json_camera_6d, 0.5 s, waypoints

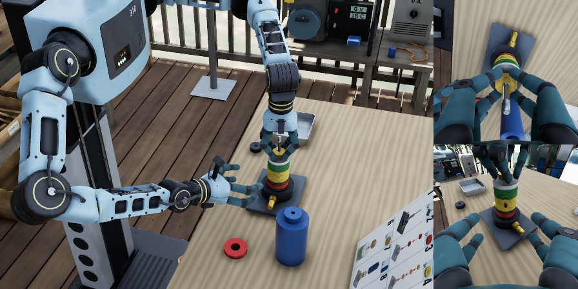R 70 97 1329, 76 -9 64, 60 48 -64, 74, tips 18 -45 131, 19 45 131, -19 45 131, -19 -45 131. L 160 16 1353, 4 78 62, 100 -1 -6, 8, tips 19 12 131, 19 -12 131, -19 -13 131, -19 14 131. Base. Camera 1017, -4 -78 -62
{"right": {"position": [0.070, 0.097, 1.329], "rotation": [0.253, -0.874, -0.415, 0.597, 0.479, -0.644], "gripper": 0.074, "thumb": [0.018, -0.045, 0.131], "index": [0.019, 0.045, 0.131], "middle": [-0.019, 0.045, 0.131], "ring": [-0.019, -0.045, 0.131]}, "left": {"position": [0.160, 0.016, 1.353], "rotation": [0.038, -0.623, 0.781, 0.998, -0.009, -0.056], "gripper": 0.008, "thumb": [0.019, 0.012, 0.131], "index": [0.019, -0.012, 0.131], "middle": [-0.019, -0.013, 0.131], "ring": [-0.019, 0.014, 0.131]}, "base": [0.000, 0.000, 0.000]}

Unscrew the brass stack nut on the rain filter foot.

{"right": {"position": [0.070, 0.097, 1.329], "rotation": [0.254, -0.874, -0.415, 0.597, 0.479, -0.644], "gripper": 0.074, "thumb": [0.018, -0.045, 0.131], "index": [0.019, 0.046, 0.131], "middle": [-0.019, 0.045, 0.131], "ring": [-0.019, -0.045, 0.131]}, "left": {"position": [0.161, 0.016, 1.353], "rotation": [-0.931, -0.193, 0.310, 0.363, -0.595, 0.718], "gripper": 0.000, "thumb": [0.019, 0.001, 0.126], "index": [0.019, 0.005, 0.122], "middle": [-0.019, 0.004, 0.123], "ring": [-0.019, -0.003, 0.124]}, "base": [0.000, 0.000, 0.000]}
